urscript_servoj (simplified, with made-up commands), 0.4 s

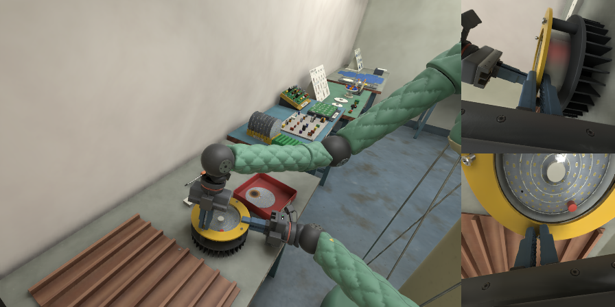R joints 38 1 -33 72 27 -92 135, 880 68 101, 11 20 -97, -98 20 -7, 7. L joints 38 33 -86 97 -58 -61 20, 757 28 81, 98 -20 -1, -1 0 -100, 7. Torso joints 885. Base. Camera 841 551 658, -2 -85 -53, -100 -3 9
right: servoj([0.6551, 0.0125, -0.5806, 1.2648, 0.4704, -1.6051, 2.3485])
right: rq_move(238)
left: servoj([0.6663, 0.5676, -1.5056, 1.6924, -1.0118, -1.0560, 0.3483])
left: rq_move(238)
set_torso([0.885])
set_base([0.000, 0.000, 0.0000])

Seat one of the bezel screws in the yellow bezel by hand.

right: servoj([0.6540, 0.0116, -0.5812, 1.2627, 0.4690, -1.6018, 2.3480])
right: rq_move(237)
left: servoj([0.6661, 0.5678, -1.5055, 1.6923, -1.0144, -1.0558, 0.3511])
left: rq_move(255)
set_base([0.000, 0.000, -0.0002])
